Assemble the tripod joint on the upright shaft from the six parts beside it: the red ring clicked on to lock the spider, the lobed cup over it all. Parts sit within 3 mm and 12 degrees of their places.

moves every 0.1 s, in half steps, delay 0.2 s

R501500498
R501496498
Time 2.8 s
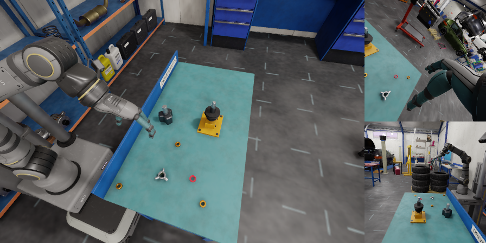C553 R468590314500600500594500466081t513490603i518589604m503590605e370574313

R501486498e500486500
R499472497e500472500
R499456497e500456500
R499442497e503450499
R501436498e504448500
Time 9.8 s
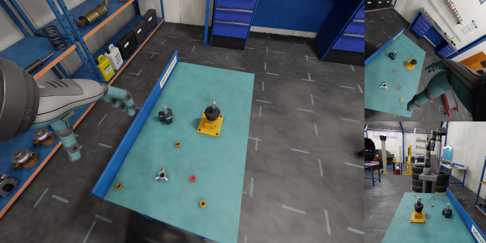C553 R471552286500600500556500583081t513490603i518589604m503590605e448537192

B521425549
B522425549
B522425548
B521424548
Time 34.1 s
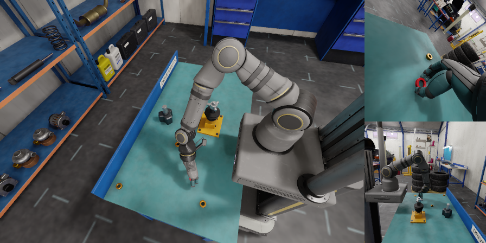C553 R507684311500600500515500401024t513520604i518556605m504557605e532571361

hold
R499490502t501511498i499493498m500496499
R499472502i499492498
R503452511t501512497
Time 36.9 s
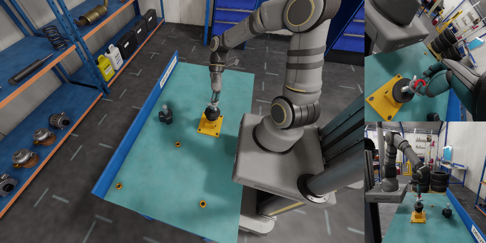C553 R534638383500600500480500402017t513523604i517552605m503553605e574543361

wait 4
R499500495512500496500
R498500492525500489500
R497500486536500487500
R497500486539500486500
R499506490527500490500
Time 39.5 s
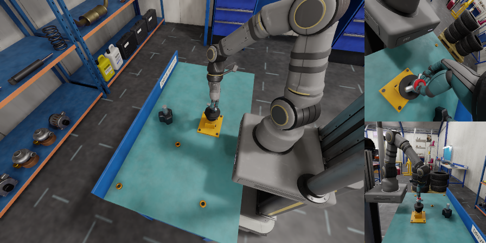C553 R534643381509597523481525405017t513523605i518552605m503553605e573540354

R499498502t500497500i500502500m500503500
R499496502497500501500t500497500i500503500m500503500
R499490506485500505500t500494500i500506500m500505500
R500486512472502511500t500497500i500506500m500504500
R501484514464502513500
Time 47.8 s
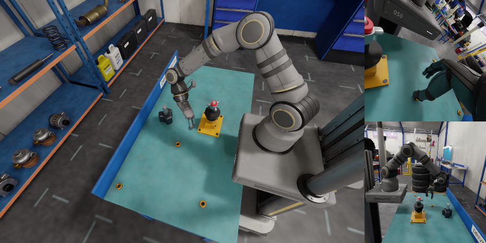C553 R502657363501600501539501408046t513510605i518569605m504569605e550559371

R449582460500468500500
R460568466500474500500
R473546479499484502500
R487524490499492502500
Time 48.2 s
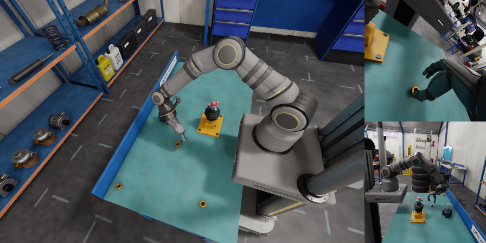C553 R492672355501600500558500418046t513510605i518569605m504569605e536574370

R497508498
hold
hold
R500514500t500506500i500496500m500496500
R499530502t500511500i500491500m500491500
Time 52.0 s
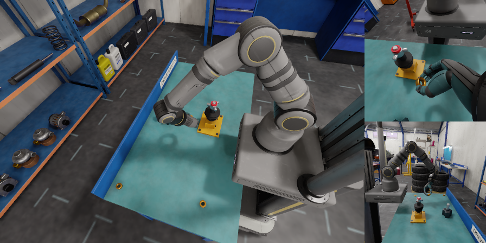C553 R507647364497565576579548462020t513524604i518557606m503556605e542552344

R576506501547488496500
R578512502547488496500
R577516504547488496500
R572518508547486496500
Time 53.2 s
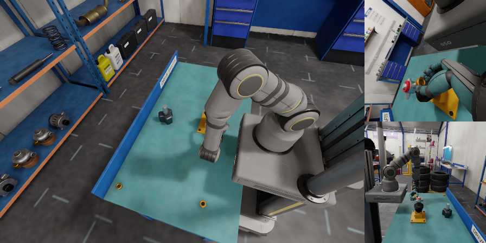C553 R536649369481500598585550517021t514523604i518557605m503556605e532562328

hold
R496500507502502501500
R493500515504506500500
R492500521
R493500526
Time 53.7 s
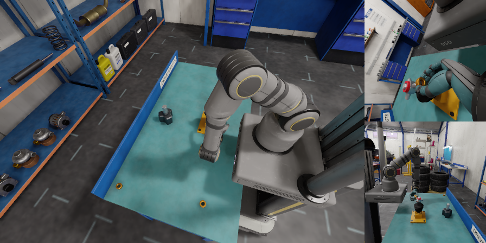C553 R536649369481499598585550516021t514523604i518557605m503556605e532562328

R496500526
R498500520t500509498m501498499
R497500512
hold
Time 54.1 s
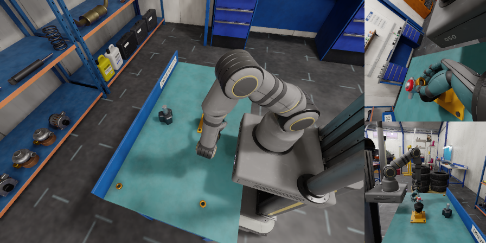C553 R535649373484498599585550515021t514523604i518557605m503556605e531563329

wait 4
R501500503
hold
hold
R500500504t500505499i500496499m500499500
Rt501500500i500501500m500499500
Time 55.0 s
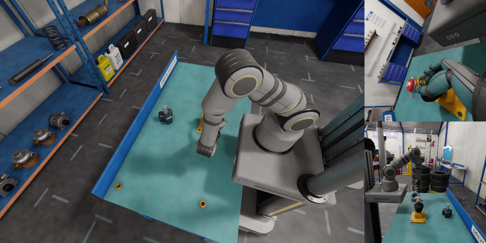C553 R535649374483498599585550515021t513523604i518557605m504556605e531563330

Rt500499500m500501500
Rt500498500i500502500m500502500
Rt500498500i500502500m500503500
Rt500497500i500503500m500503500
Rt500491500i500508500m500508500
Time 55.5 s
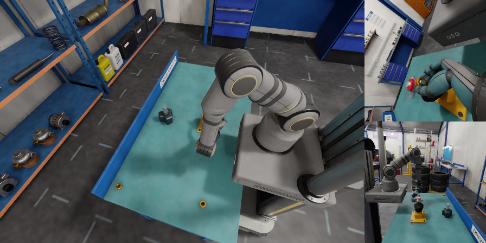C553 R535649375483498599585550515024t513521604i518559605m504558605e531563330

R500500500t500490500i500508500m500509500
R500500496
R502500489
R505500480
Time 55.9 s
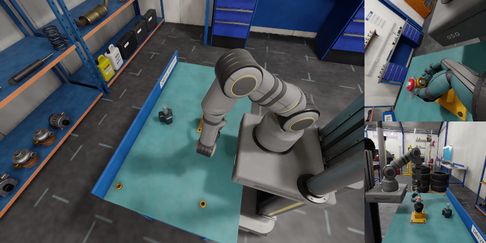C553 R535649375483498599585550515039t513514605i518566606m504565605e531563330

R505498468499500502500
R496494456491504504500
R485488444483508506500
R473482437470514508500
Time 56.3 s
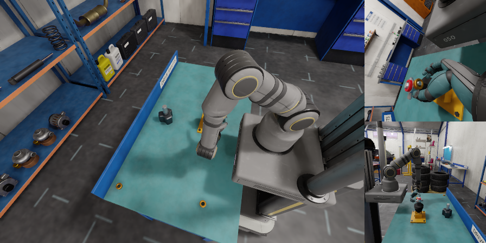C553 R535649371483498599585550515045t513511604i518568605m504569605e531563329

R463478429463516511500
R457476425458518512500
R452476420457518514500
R452478420455520513500
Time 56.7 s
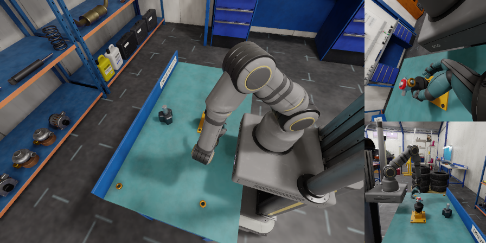C553 R532647361490511599584555503045t513511604i518568605m504569605e536557329

R452482420455520513500
R454486421456520511500
R456490422458518512500
R460496422458518512500
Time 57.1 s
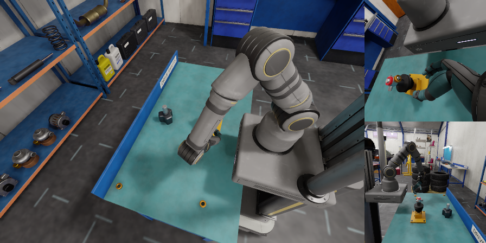C553 R524644347499536593578559479045t513511604i518568605m504569605e542551331

R466504424457518514500
R473512425455520513500
R477518426455520513500
R481526428456520511500
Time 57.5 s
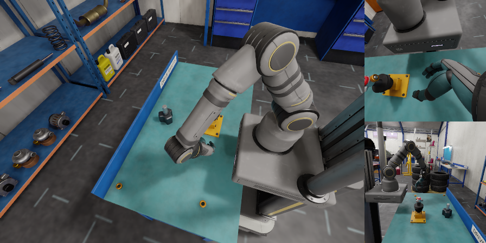C553 R518644333505558581571556456045t513511604i518568605m504569605e543550333

R484534425458518512500
R490542424457518514500
R494550421455520513500
R498558422455520513500
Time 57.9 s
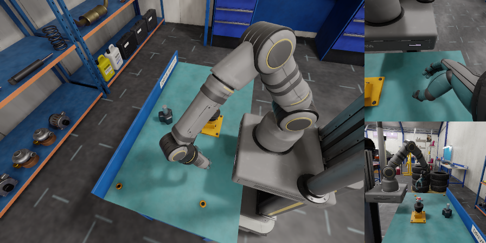C553 R514649319508577563561546436045t513511604i518568605m504569605e543550335

R501564421455520513500
R504568423455518513500
R506570424454520514500
R510570429455518513500
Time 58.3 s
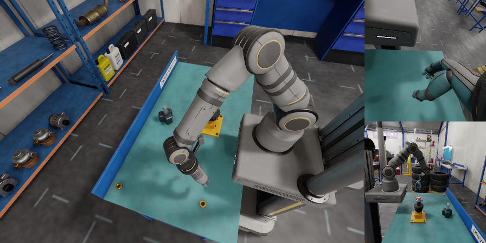C553 R513659305508591541550532419045t513511604i518568605m504569605e539553338

R509566435455518513500
R510558445461516511500
R508548456466514510500
R507530474477510507500
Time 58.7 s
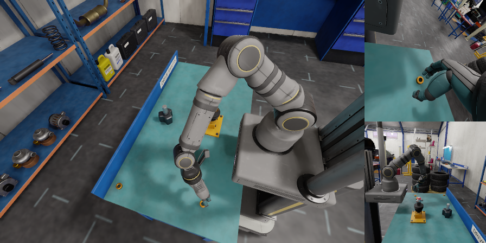C553 R514671291504599516538513409045t513511604i518568605m504569605e533561344

R503514488
hold
hold
hold
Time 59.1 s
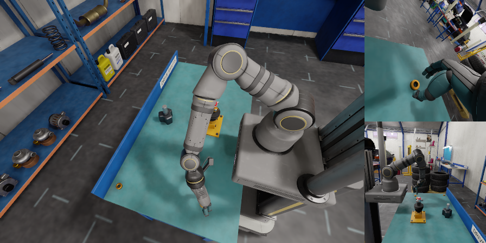C553 R515677285500600500532500405045t513511604i518568605m504569605e529569351

hold
hold
hold
R502498501
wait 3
R501514503t500504500i500497500m499497500
R501530503t500509500i500492500m499492500
R501538503t500512500i500488500m500488500
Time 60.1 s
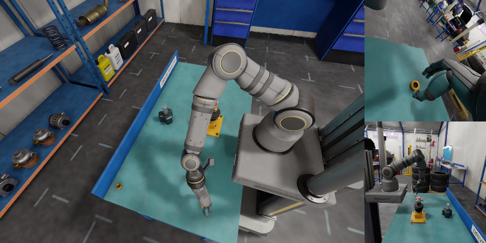C553 R515677285500600500532500405045t513511604i518568605m504569605e529569351

R500536500t500502500i500499500m500499500
R500526500t500506499i499496499m500499500
Rt499502500i500496500m500496500
Rt500503500i500495500m500495500
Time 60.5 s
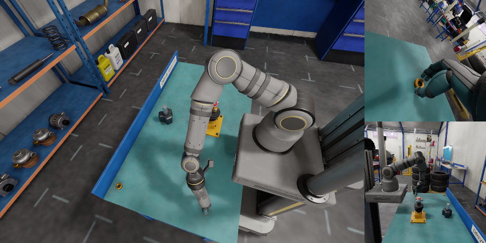C553 R515683285500600500532500405028t513520605i518559606m503560605e526574351

R499500502t499500500i500499500m500498500
Rt500504499i500498499
Rt501510497i500495498m500499499
Rt502513497i499493498m500498499
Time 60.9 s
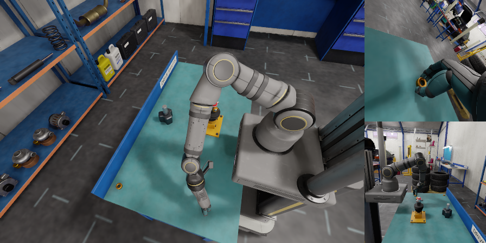C553 R515684285500600500532500405024t513521604i518557606m503557605e526575351

Rt501511497i499493498
Rt501511497i499491498m500496499
hold
R502490501t501512497i500490498
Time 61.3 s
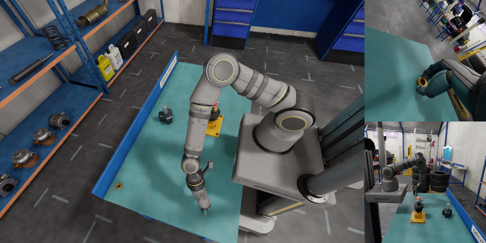C553 R515684285500600500532500405021t513524604i518557605m503557605e526575351

R501474503
R499456509504504498500
R495448520510510492500
R489444533516520484500
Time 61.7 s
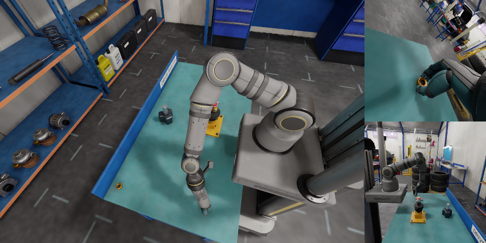C553 R515683285500600500532500405020t513524604i518556605m503557605e526574351

R486444547520526479500e536438475
R482444557524530475500e537440473
R480446565524532475500e538448476
R478448571525534473500
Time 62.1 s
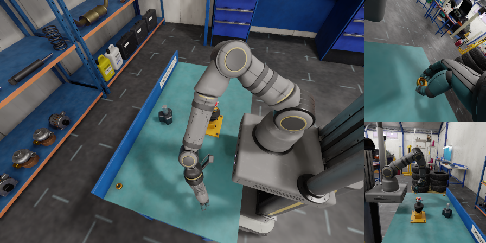C553 R514674290507599507523505403020t513524604i518556605m503557605e531565349

R478448575525534473500
R480450576525534473500
R481452577527532474500
R484456577527532474500
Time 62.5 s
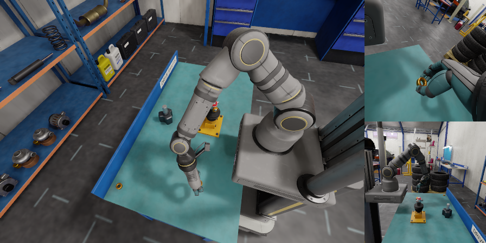C553 R511665301525595518506517402020t513524604i518556605m503557605e537557346

R485458575527532474500
R486460573525534473500
R487464572525534473500
R490466571525532473500
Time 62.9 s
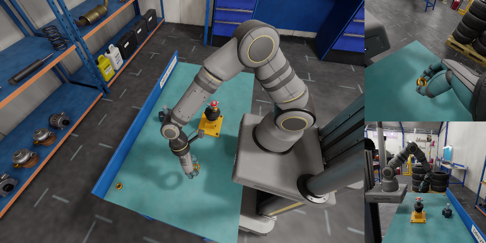C553 R509657314543587526491532406020t513524604i518556605m503557605e541553345

R493470570527532474500
R494472569527532474500
R496476568527532474500
R499478567524530475500
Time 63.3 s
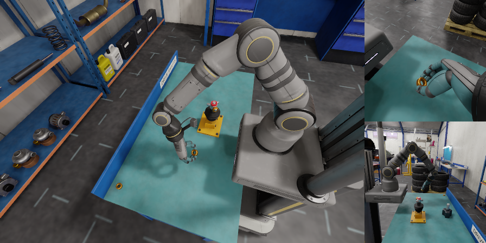C553 R508651326561575527479548415020t513524604i518556605m503557605e541553345

R501482568524530475500
R503486569524530475500t503512497i499490497
R503488569524532475500
R505492569525532473500
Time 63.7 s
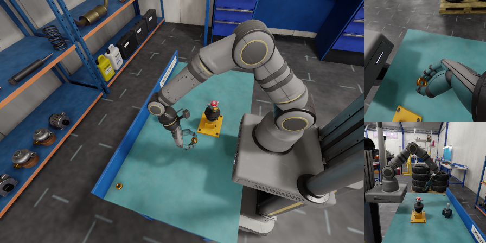C553 R508647338576561525473563428020t513524604i518556605m503557605e539555346

R507494570525532473500
R511498572525532473500t501513496
R513500575527532474500
R514504578527532474500
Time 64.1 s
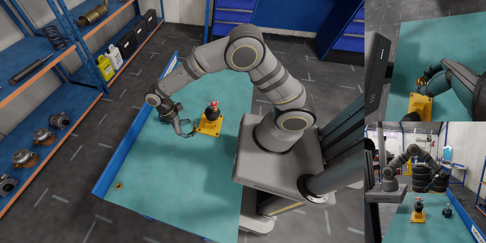C553 R509645349588545517471577443020t514523604i518556605m503556605e536558348

R515508579527532474500
R517510580525532473500
R520512582525532473500
R522514581525534473500
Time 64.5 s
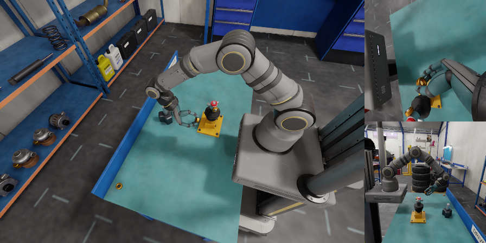C553 R512645361596529505475589462020t514524604i518556605m503556605e533563351

R524514580527532474500
R524516577527532474500
R524516573527532474500
R523514563523530477500
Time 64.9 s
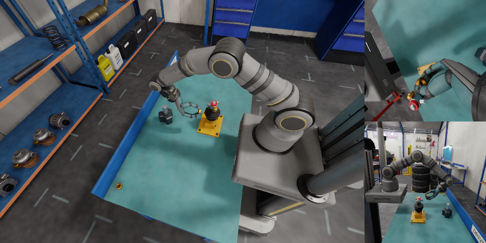C553 R515646374598514489484597480020t514524604i518556605m503556605e530571357

R524512554521528480500t500512497
R520508537516520484500
hold
hold
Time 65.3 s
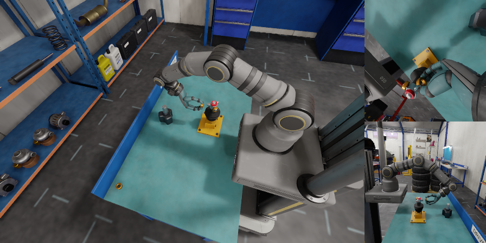C553 R519649385596503472495600496020t514524604i518556605m503556605e528579362

hold
hold
hold
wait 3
R507498497500504500500
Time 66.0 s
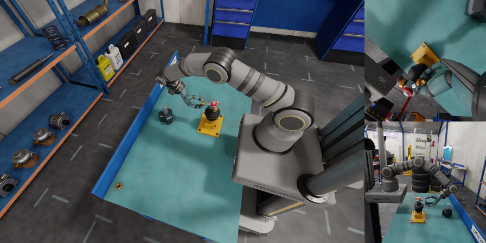C553 R520649387595501468499600500020t513523604i518556605m503556605e528581363

R513498494500506500500
R519498492500506500500
R523498493
R523500493
R520500494
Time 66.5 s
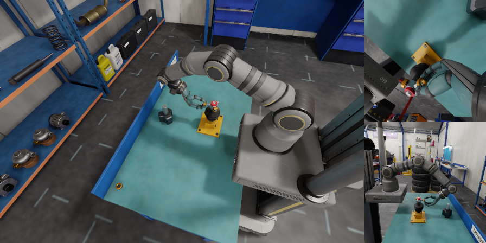C553 R522649386594501465499600500020t513523604i518556605m503556605e529579363

R515500495
hold
hold
hold
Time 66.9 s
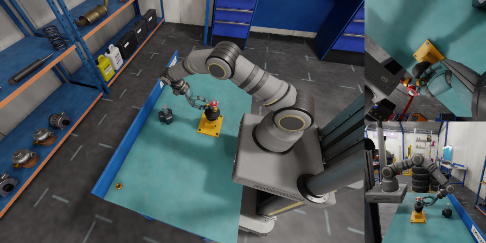C553 R526649385594501465499600500020t513523604i518556605m503556605e530576363

Rt501510497i499493498m501498499
Rt500503500i500498500m500499500
Rt500499500i500501500m500501500
Rt500499500i500501500m500501500
R502498501t500499500i500502500m500502500
Rt500498500i500502500m500503500
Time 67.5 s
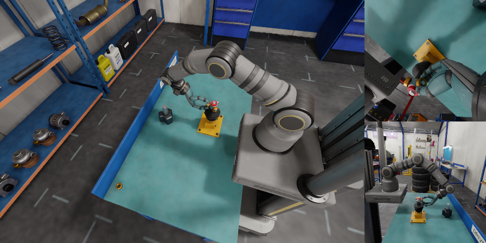C553 R526649385594501465499600500023t512522605i518557605m503557605e530576363

Rt500494500i500505500m500506500
R499500502t500489500i500510500m500510500
R495500501
R491500504
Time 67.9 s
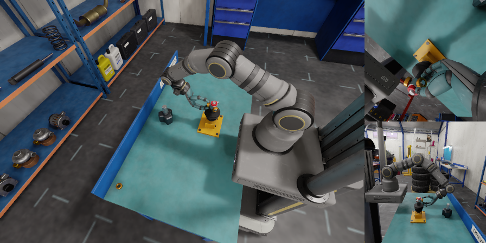C553 R526649385594501465499600500028t512519604i518560605m503560605e530576363

R480500506
R469500509m500503501
R452496502499496506500m500501500
R441492490497492512500
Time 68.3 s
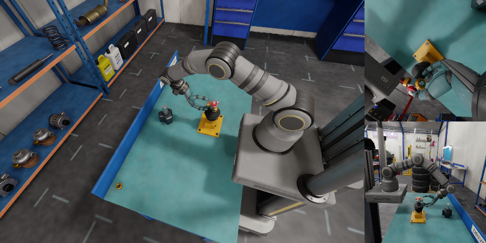C553 R524649386594501465499600500045t512510604i518568605m503568605e530577363

R429486471496484523500
R420484459496480530500
R413482447494476536500
R411482439495476539500
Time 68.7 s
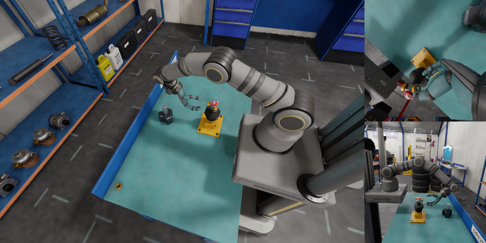C553 R515648385595506469493600499046t512510604i518568605m503569605e528580362

R407480433494474541500
R406482427494474541500
R404484423491474541500
R405488422491474541500
